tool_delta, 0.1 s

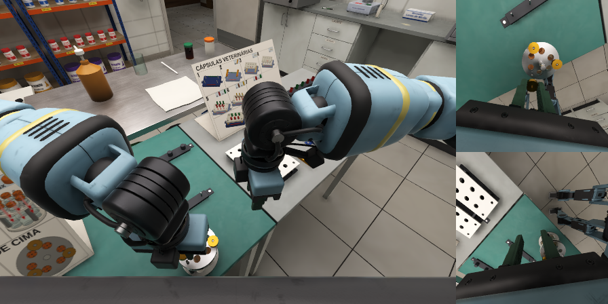R 56 371 219, 0 100 0, 13 0 -99, 36. L -88 408 117, 0 100 1, 100 0 -3, 21. Base. Head 0 47. Camera 562, 0 73 68, 100 0 0

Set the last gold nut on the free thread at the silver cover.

R500500500 L500500504500500500479 B500500500
